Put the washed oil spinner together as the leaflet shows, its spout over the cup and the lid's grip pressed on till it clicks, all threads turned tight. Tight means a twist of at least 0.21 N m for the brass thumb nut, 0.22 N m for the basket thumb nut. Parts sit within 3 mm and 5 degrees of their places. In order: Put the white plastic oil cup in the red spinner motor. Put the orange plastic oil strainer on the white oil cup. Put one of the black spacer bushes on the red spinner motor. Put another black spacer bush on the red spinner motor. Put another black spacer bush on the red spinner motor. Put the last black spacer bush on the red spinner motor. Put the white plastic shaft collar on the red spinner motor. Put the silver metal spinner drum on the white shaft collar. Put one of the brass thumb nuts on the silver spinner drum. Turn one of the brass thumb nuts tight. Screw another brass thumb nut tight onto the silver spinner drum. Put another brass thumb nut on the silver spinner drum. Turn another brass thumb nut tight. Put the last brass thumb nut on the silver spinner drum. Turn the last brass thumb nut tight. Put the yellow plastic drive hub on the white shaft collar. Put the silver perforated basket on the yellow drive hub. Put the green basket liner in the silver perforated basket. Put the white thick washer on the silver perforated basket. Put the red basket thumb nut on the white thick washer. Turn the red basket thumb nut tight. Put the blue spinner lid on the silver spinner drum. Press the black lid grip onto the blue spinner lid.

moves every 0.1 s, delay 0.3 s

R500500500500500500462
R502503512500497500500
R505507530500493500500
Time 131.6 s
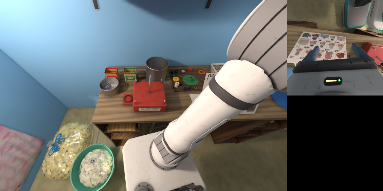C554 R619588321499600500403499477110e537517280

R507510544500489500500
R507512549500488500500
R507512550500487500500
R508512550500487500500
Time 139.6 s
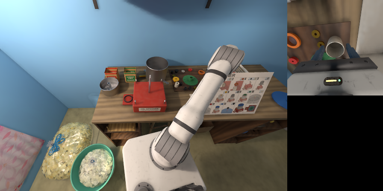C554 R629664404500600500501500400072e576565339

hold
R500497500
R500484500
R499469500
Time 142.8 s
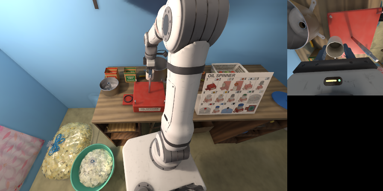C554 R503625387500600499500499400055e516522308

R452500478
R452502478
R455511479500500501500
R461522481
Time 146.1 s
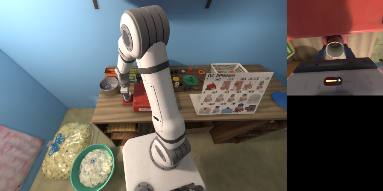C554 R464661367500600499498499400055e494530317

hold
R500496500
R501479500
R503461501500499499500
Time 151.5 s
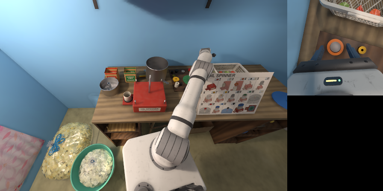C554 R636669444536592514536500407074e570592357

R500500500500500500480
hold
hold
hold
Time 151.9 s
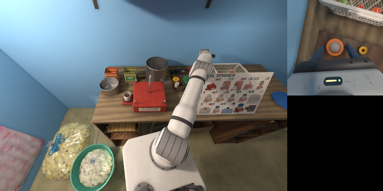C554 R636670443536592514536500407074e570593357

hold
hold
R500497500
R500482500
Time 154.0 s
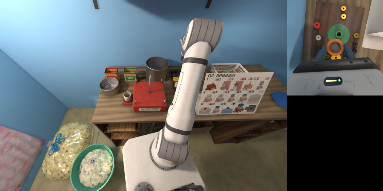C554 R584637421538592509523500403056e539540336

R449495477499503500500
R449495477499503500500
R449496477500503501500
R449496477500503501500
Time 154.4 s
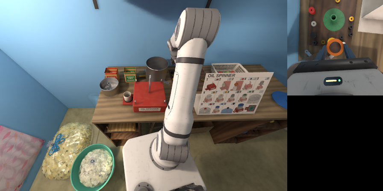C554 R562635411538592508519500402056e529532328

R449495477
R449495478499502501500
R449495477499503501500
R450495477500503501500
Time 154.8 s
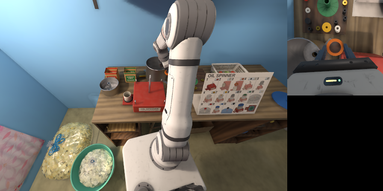C554 R540633401539592506515500401056e519527320

R449495478500503501500
R449495477500503500500
R449496477499503500500
R448496477499503501500
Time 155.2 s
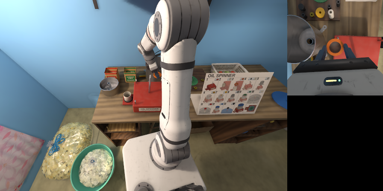C554 R518631391539592504511500401056e512524313

R449495478500503501500
R449495478500503501500
R449497477499503501500
R449501478499503501500
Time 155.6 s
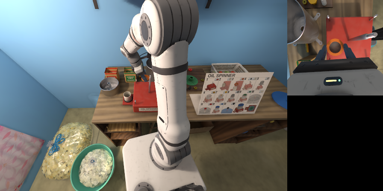C554 R495629381539592502507500400056e504524309

R453512480500503501500
R460524483500503501500
R474532489
R488532495499501500500
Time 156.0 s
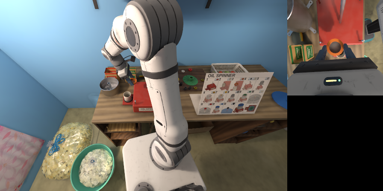C554 R473628372539592501503499400056e496525307

R497520498
hold
R500500500
hold
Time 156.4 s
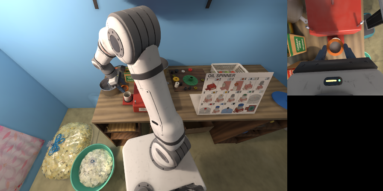C554 R462640367539592499500499400056e487529311

hold
hold
hold
R505509500
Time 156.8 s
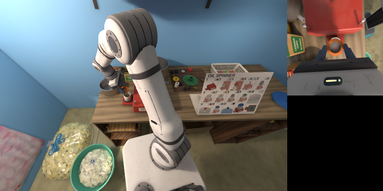C554 R461642367539592499499499400056e487530312

R509519500
R508521500
R504518500
R501513500
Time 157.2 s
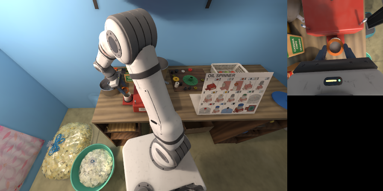C554 R463644367539592499499499400056e487530312

R500509500
R500508500
R500508500501500500500
R500506500
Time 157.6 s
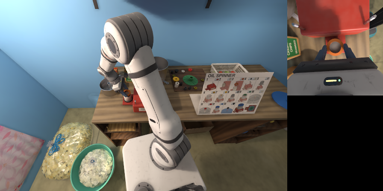C554 R464651367539592499499499400056e485533315

hold
hold
R500493500
R500483500
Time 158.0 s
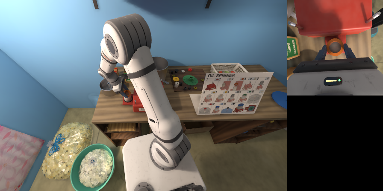C554 R464654367539592500499500400056e484534317

R500476500
R499475499
R494481499
R490487500
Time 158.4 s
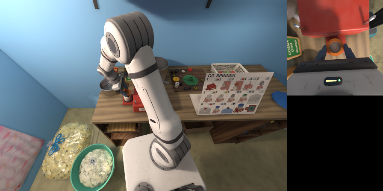C554 R464649367539592500499500400056e485532315

R492494500
R497498500
hold
hold
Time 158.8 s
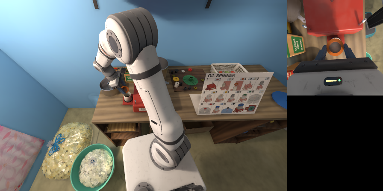C554 R462642367539592500499500400056e487530312

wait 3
R506510499
R511519498
R510522499499501500500
R504518499
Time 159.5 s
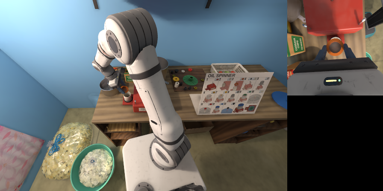C554 R461642367539592500499500400056e487530312

R501514499500500500500
R500510499
R500509500
R500508501
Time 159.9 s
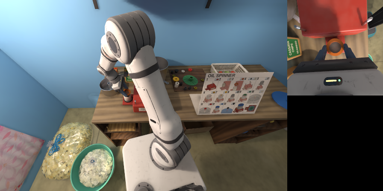C554 R465650366539592498498499400056e485532315

R500507501
hold
hold
hold
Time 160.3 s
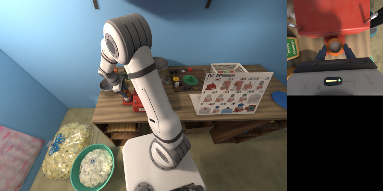C554 R464654366539592499499499400056e484533317

R501492500
R501483500
R501476499
R499475499
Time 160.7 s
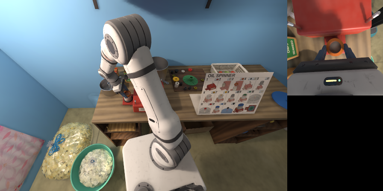C554 R464654366539592499499499400056e484534317

R494480500
R490487500
R492494500
R497498500
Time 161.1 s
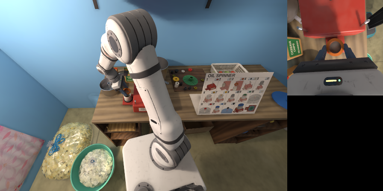C554 R465645366539592499499499400056e487530313

hold
hold
hold
hold
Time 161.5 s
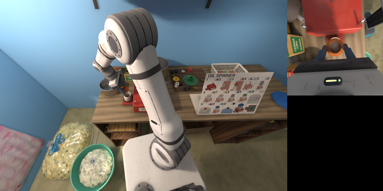C554 R462642366539592499499499400056e487530312

hold
R505509500505500498500
R509519500509500496500
R507523500508500497500
R504521500504500498500
R502516500
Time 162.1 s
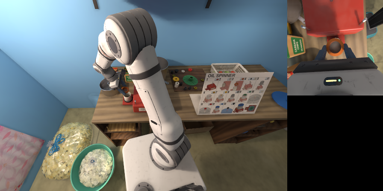C554 R463645366541591503499504400056e486530312

R501512500
R500509500
R500508500
R500507500
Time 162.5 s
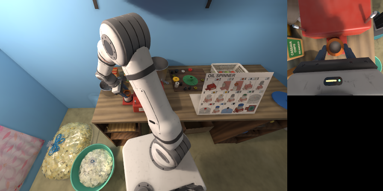C554 R465653366544590508499509400056e483533314

hold
hold
hold
R500501500500500500512
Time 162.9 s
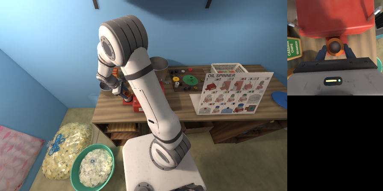C554 R465655366544590508499509400057e482534315

hold
hold
hold
hold
R500500500
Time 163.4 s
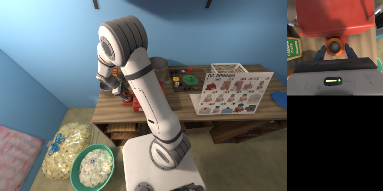C554 R465656366544589508499509400068e481534315

R500499500499500501500
R500497500496500503500
R500495500494500504500
R500494499494499503500
R500496499495499502500
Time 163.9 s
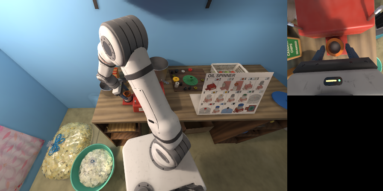C554 R465656366543590507499508400069e482534315

hold
hold
hold
R500499502
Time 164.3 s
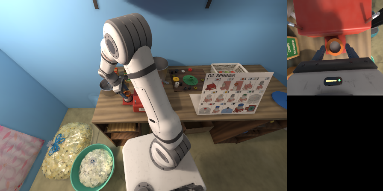C554 R465654366539592500500500400069e484533316

R500500504
R500500504
R500500502
R500500502
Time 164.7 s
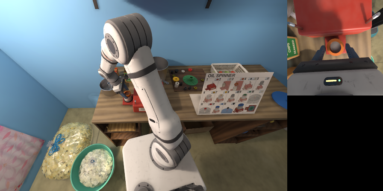C554 R465654367539592500499500400069e484533316

R499500502
hold
hold
R500499500
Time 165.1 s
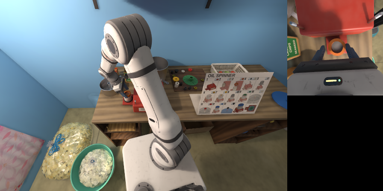C554 R465654368539592500499500400069e484534317

hold
R500500499
R500500497
R500500496
R500500497
hold
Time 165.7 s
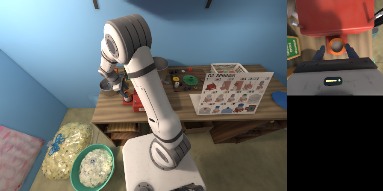C554 R464654368539592500499500400069e484534317

hold
R501480500
R504461501
R514454505500501500500
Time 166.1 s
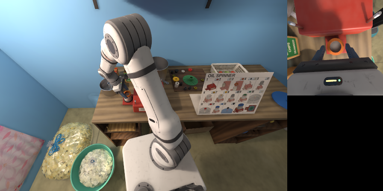C554 R464654367539592500500500400069e484533316

R525460511500501499500
R536476517500501499500
R544491520500502498500
R548502522500502498500
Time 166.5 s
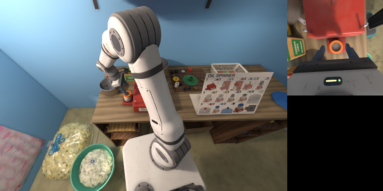C554 R467641368539592500499500400069e490529311

R548507523500502498500
R549509521500502498500
R549509520500502498500
R550509518
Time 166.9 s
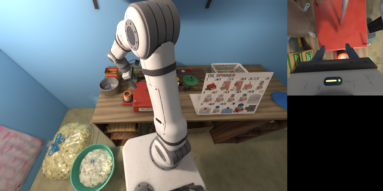C554 R484635376540592499497500400069e499526311

R550508517500502499500
R550508515500502498500
R551508514501502498500
R551508512501502498500
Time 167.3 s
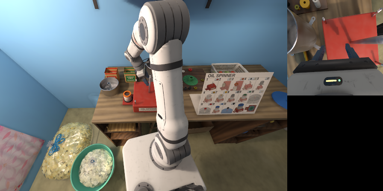C554 R506639384542591497494500400069e506527317

R552507510500502498500
R552507508
R552507505500501498500
R553507503500502498500
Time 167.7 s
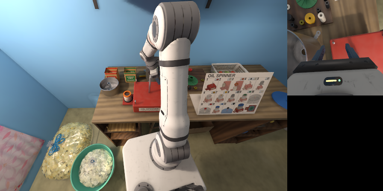C554 R528642390543590496491500400069e513529322

R553507502500502498500
R553507501500502498500
R552508499500502498500
R551511500
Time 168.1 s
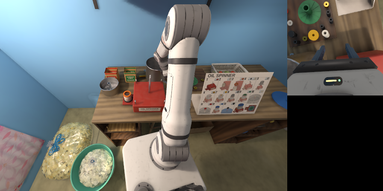C554 R551646392545589494488500401069e523531326

R548514500500501499500
R535520500500502499500
R521522500
R509515501
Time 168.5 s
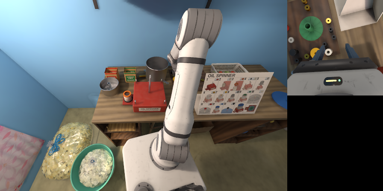C554 R573650392546588493485500401069e533534329

hold
hold
hold
hold
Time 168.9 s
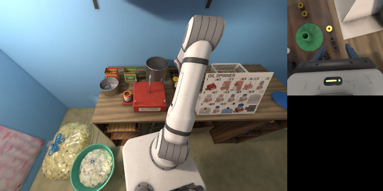C554 R584658392547588492484499401069e539539334

hold
R499514499500500499469
R498528498
R499532499
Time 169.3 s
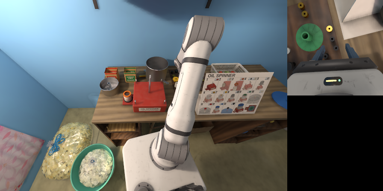C554 R584658392547588492484500401069e539539334

R500525500
R500514499
R500505500
hold
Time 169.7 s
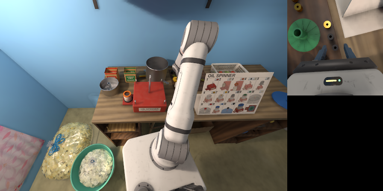C554 R584668391548588492484500401053e540543339

hold
hold
hold
R500500500500500500478
hold
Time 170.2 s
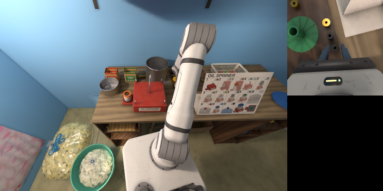C554 R584671391548588492484500401038e540545341

hold
hold
hold
hold
R499491499500500500494
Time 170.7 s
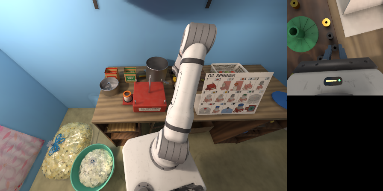C554 R584671391548588492484500401021e540545341

R496476499500502500500
R486465499500505500500
R472464500500509500500
R460467500500512500500
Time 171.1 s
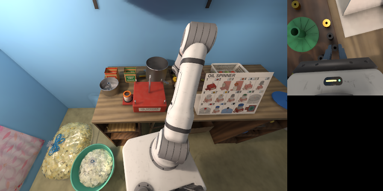C554 R583668391548588492483500401021e540545340

R454470500500513501500
R453472500500512501500
R453474500499512500500
R452474500499513500500
